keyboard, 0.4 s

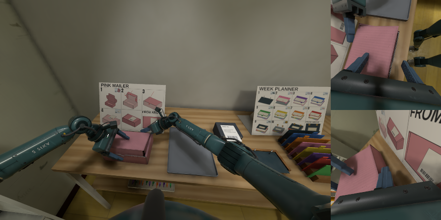R -130 507 455, -86 50 7, 32 43 85, 0. L -196 469 318, 53 84 11, -6 16 -98, 92. Base. Head -4 38. Camera 570, 0 61 79, 100 0 0

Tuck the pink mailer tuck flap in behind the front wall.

L> d1 f1 s1 k1 x1
